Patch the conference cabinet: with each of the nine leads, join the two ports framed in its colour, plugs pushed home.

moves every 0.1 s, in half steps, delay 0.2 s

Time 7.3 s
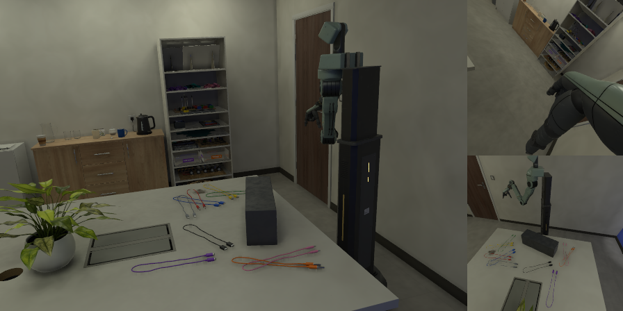C514 R640616900500600500442500581081t520487647i520621650m508553590r487548580e650622822

hold
hold
hold
hold
R500500500
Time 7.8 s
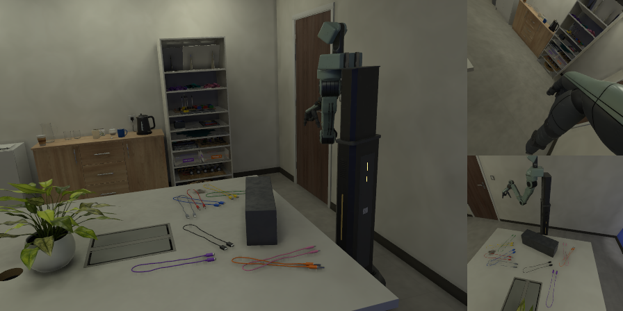C514 R640616900500600500441500581081t520487647i520621650m508553590r487548580e649622823

hold
hold
hold
hold
R488500503500496500500t500503501i500498500
R473502506498492499500t500506501i500495500
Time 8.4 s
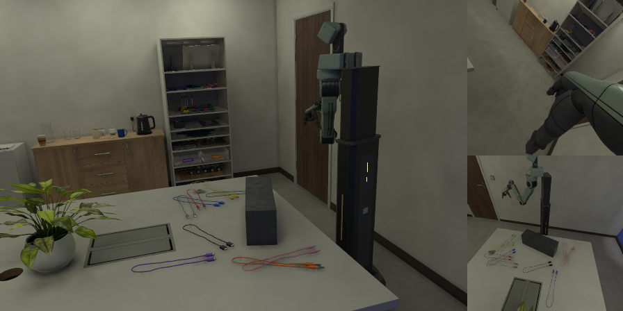C514 R639616900500600500441500581081t520487647i520621650m508553590r487548580e649622823

R449506511496486499500t500509501i500493500
R429510513496480499500t500510500i500495498
R412514512495474497500t500510500i500497498
R402516508495468497500t500510500i500496499
R399520503493466498500t500511500i500493500
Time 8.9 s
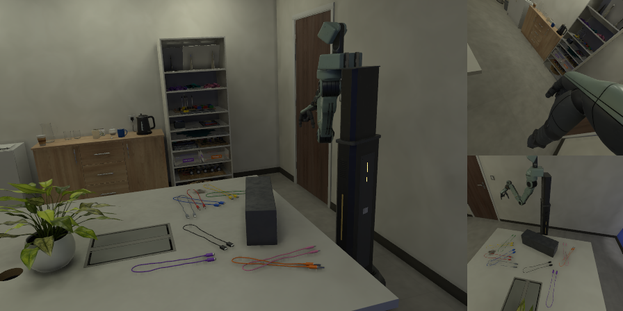C514 R627618902501600497431503572064t520498649i520610650m508553590r487548580e642620827

R397522497494466500500t500510497i500490496
R399522490496466499500t500510491i500489490
R400522486496466499500t501511484i501490485
R401524482493466498500t502509483i502491485
R404526478493466498500i502492491
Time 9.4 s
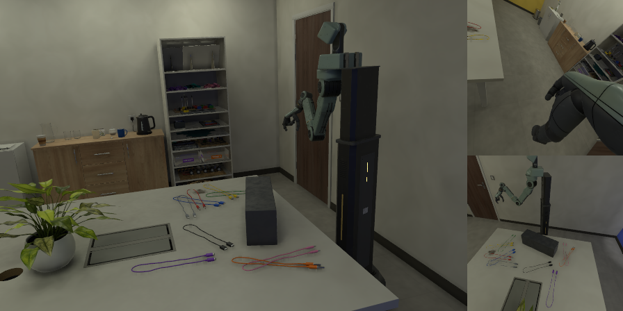C514 R596624901507599491410510543037t520518640i520594640m508553590r487548580e629617831

R407526473494466500500t501506495i501491496
R409526467494466500500t500507499i501492499
R411528462494466500500t500509500
R415530459494466500500t500500499i500497499
R417532454494466500500t501509496i502488495m500500497r500500497
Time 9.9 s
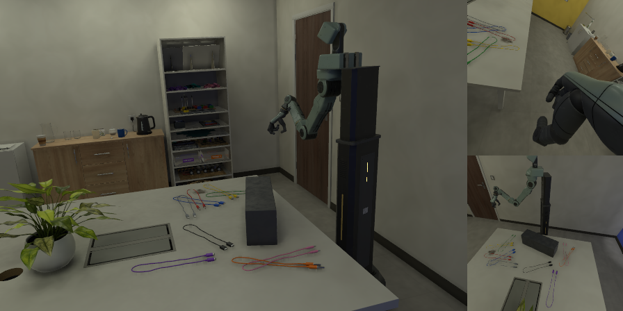C514 R570632893513598488401514510019t522529629i523581630m508553590r487548580e616615831

R420534449494466500500t500499500i500499500m500499500r499500500
R423534444494466500500t500501501m500500501r500500501
R425534439494466500500t500499502
R430536433494466500500
R435538430494466500500
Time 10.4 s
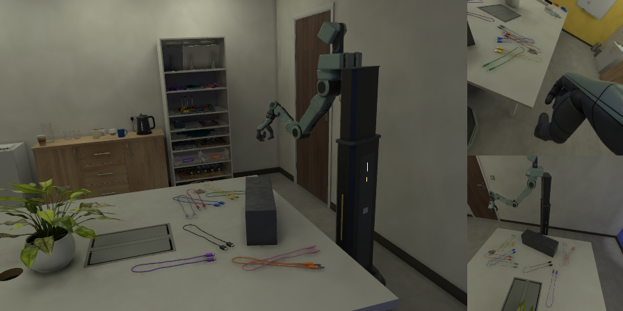C514 R548641878519597487404515476015t522531629i523579630m508552590r487548580e604613828

R439540426494466500500
R442538425492466500500
R448538422492468500500
R453540418494468500500
R456542415494468500500
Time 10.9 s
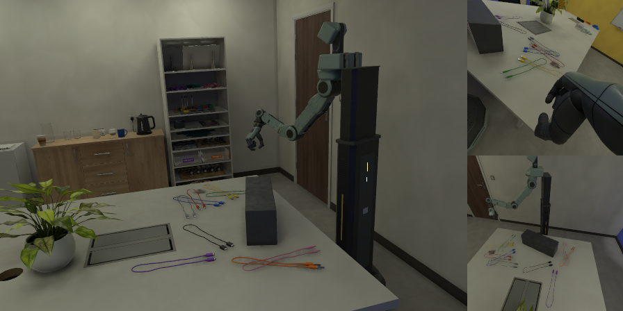C514 R533651859524596487416513447015t522532629i523580630m508553590r487548580e593613821

R459540412492470500500
R465540410492470500500
R469540411492470500500
R473540410492472500500
R475542409494472500500
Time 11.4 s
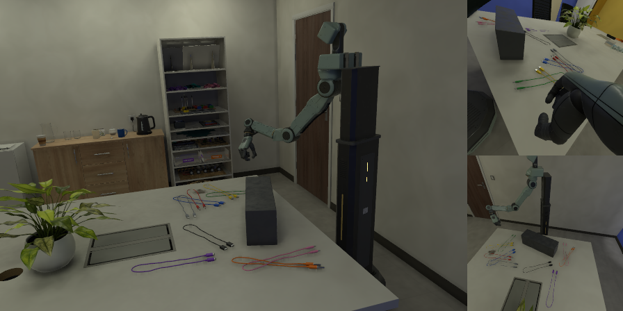C514 R521664833529595489438509422015t522532629i523580630m508553590r487548580e585614811

R479542408493472498500
R485540406491474498500
R489540407492474500500
R492540409494474500500
R496536416494478500500
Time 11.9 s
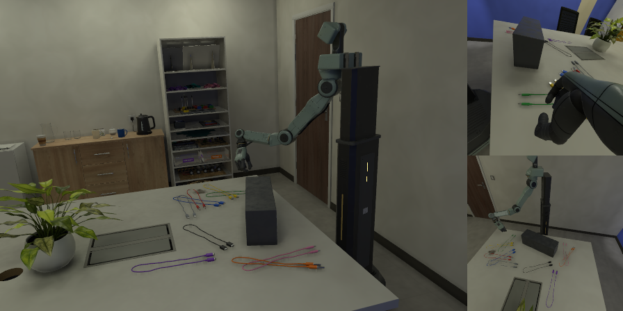C514 R516674809533594490459505409015t522532629i523580630m508553590r487548580e579615800

R499532427494482500500
R502522449496488499500
R502512470496494501500
R500506487498498501500
R501502498
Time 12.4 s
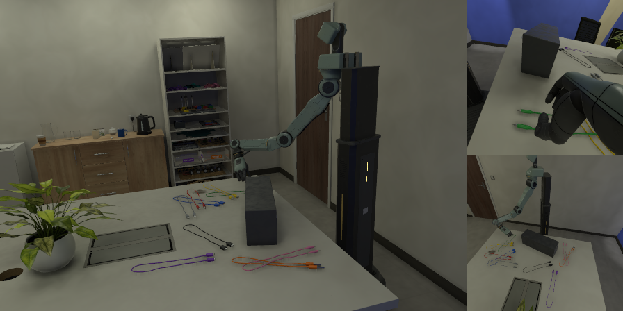C514 R515683790535593492476501403015t522532629i523580630m508553590r487548580e576616793

hold
R500500500
hold
R500510500e500510500
R500524500e500524500
R500532500e500534500
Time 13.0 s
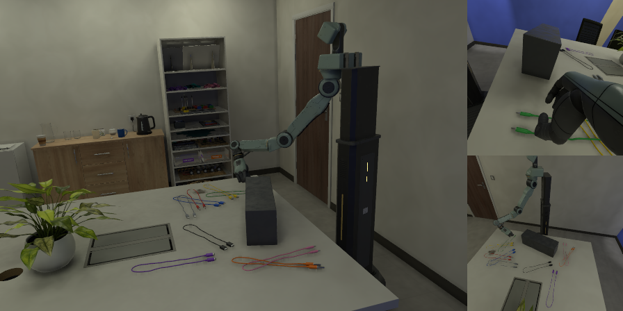C514 R515684789535593492477500403015t522532629i523580630m508553590r487548580e576616793

R500528500e500530500
R500514500e500518500
hold
hold
hold
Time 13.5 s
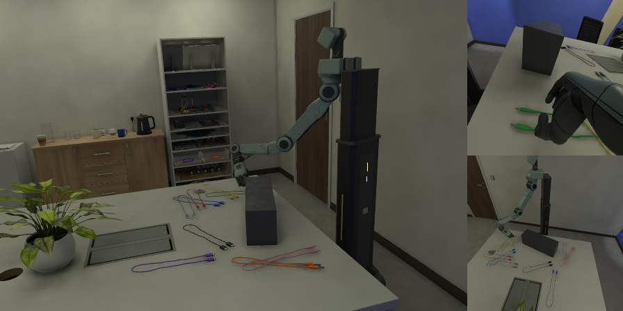C514 R515690789535593492477500403015t522532629i523580630m508553590r487548580e576622793

hold
R502510493
R504522486
R505536482
R504542484
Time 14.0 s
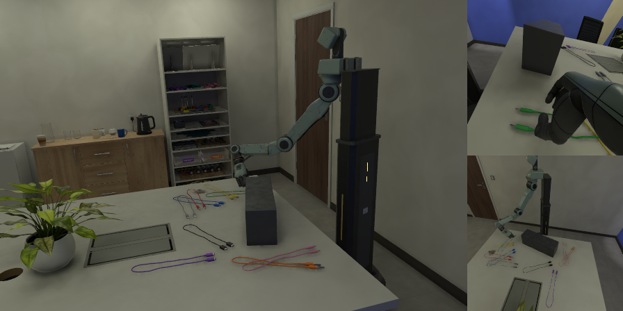C514 R516692787535593492476500403015t522532629i523580630m508553590r487548580e576623792

R506538492
R512524499
R519512501
R521504500
R521500500
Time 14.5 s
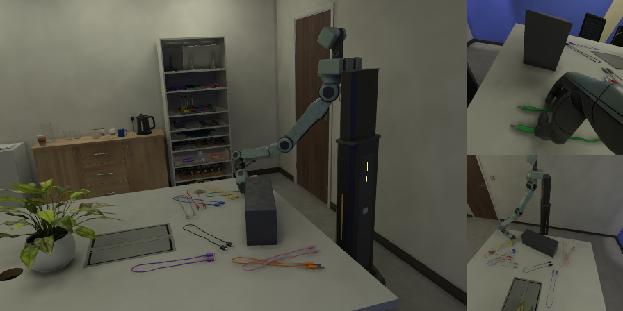C514 R519700785535593492476500403015t522532629i523580630m508553590r487548580e578624791

R523500499
R521500500
R521500500
R517500501
R513502500
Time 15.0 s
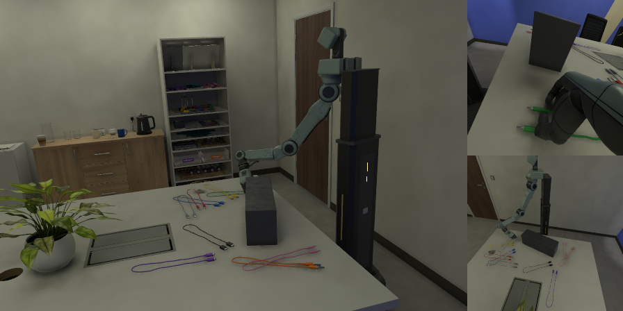C514 R524700785535593492477500403015t522532629i523580630m508553590r487548580e584629789

hold
hold
hold
hold
hold
hold
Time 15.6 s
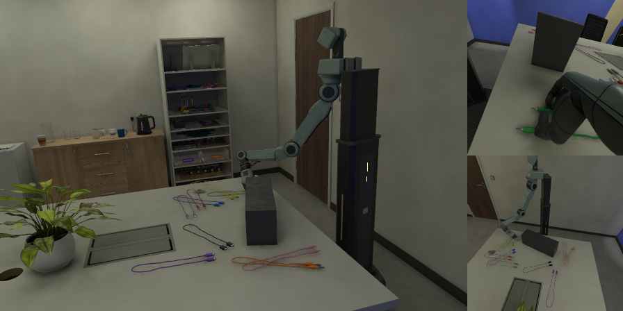C514 R526700785535593492477500403015t522533629i523580630m508553590r487548580e586630789

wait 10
Rt499501500
hold
hold
hold
R501502502
hold
R502502499t500502500i500498500
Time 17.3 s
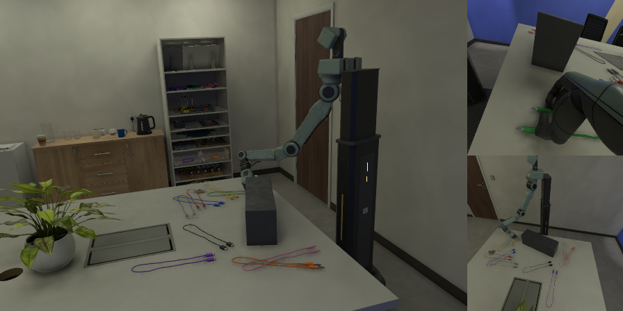C514 R526701786535593492477500403014t522533629i523580630m508553590r487548580e586630789

Rt501504500i501495500
hold
Rt500503500i500495500
Rt500502500i500495500
Ri500495500
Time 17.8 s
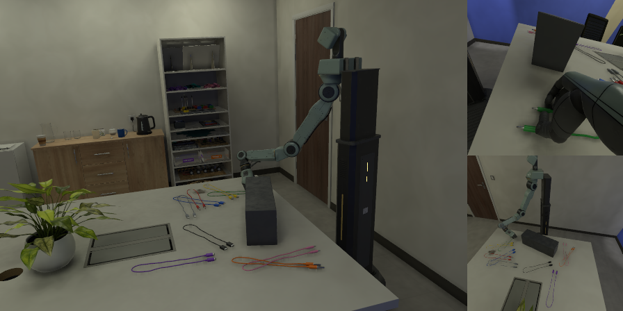C514 R526701786535593492477500403007t522537629i524575630m508553590r487548580e586630789

Rt500502500i501495500
Rt500503500i501495500
Rt500503500i501495500
Rt499504500i500495500
Rt499504500i500495500
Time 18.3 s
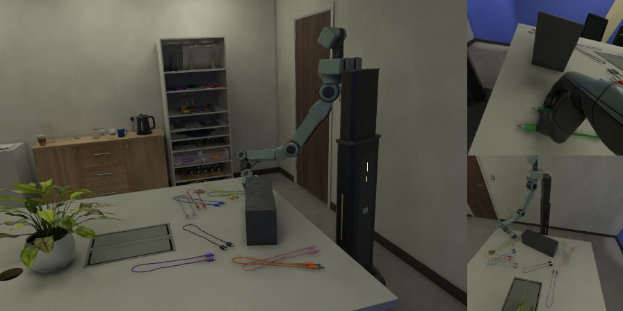C514 R526701785535593492477500403000t523541629i525567631m508553590r487548580e586630789

Rt500499500i500499500
Rt501502499i501498498m500500499r500500499
R500502500t501505497i501495496m500500496r500500496
Rt501507497i501494496
R500502500m500500496r500500496
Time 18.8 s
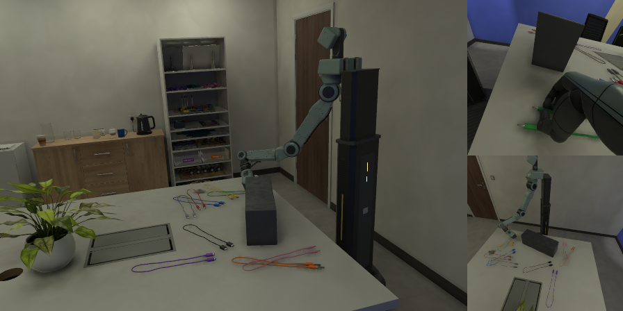C514 R526701785535593492477500403000t523542629i525565631m508553588r487548579e586630789

Rt500508497i501492496m500500496r500500497
Rm500500496r500500497
Rm500500496r500500497
Rm500500496r500501497
R500504500
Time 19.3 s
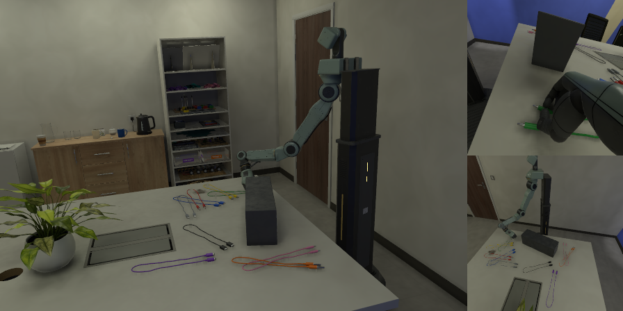C514 R526701785535593492477500403000t523542629i525565631m508553582r487549573e586630789

Rm500500497r500501497
R500502500m500501497r500501497
hold
hold
Rm500500499r499502499
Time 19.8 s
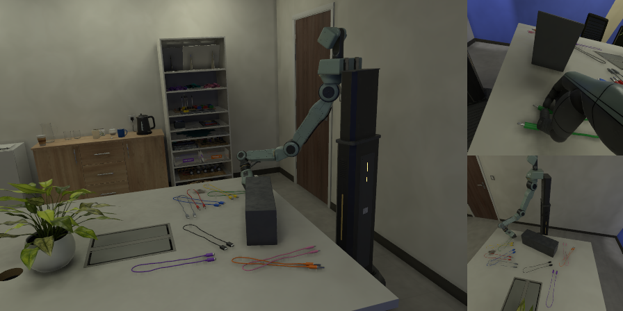C514 R526701785535593492477501403000t523543629i525565631m508553577r487550569e585630789

R502500499t500510495i502490494
R502498499t501513494i503487492
R500496500
Rt501514493i503486491
hold
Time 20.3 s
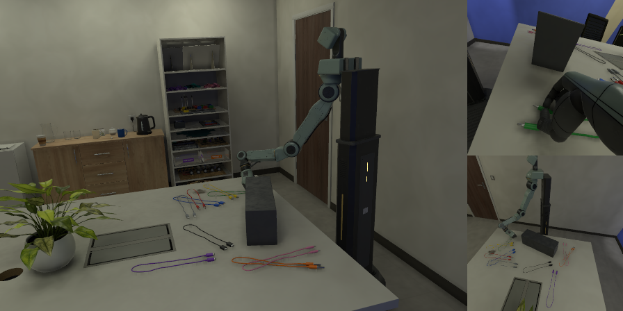C514 R526701785535593492477500403000t523543629i525565631m508554576r486552567e586630789

hold
R500498500
R500490500e500490500
R500478500e500476500
R500466500e500464500
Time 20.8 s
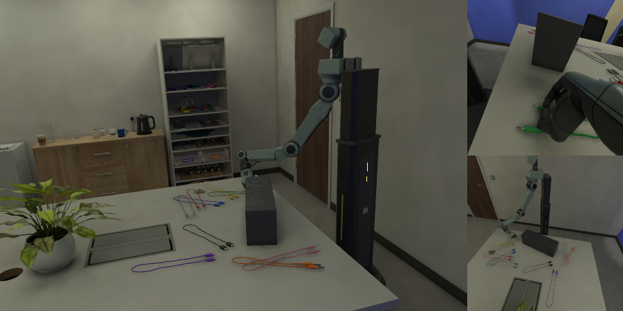C514 R526700785535593492477500403000t523543629i525565631m508554576r486552567e586629789

R502456499e500460500
R502446499e502460499
R500450500e500460500
R500460500e498460501
R501462502e498458501
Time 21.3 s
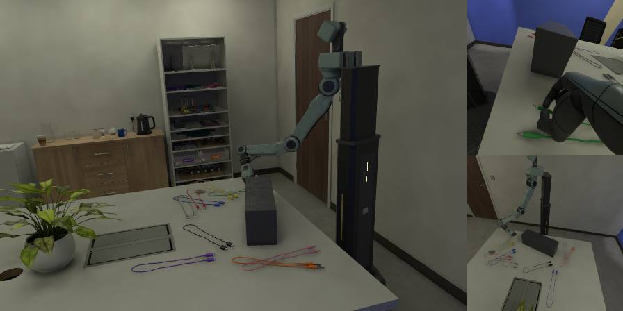C514 R526688785535593492477500403000t523543629i525565631m508554576r486552567e586619789

R501458502e498458501
R500458500e498458501
R500460500e498458501
R500460500e500458500
R500458500e500458500
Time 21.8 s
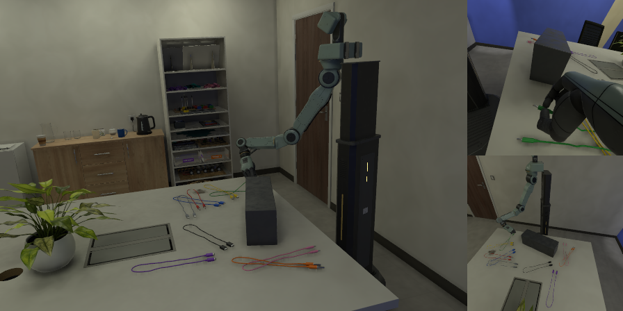C514 R526677786535593492477500403000t523543629i525565631m508554576r486552567e586607789

R500458500e500458500
R500460500e498458501
R500464500e498458501
R500474500e496460501
R500488500e498478501
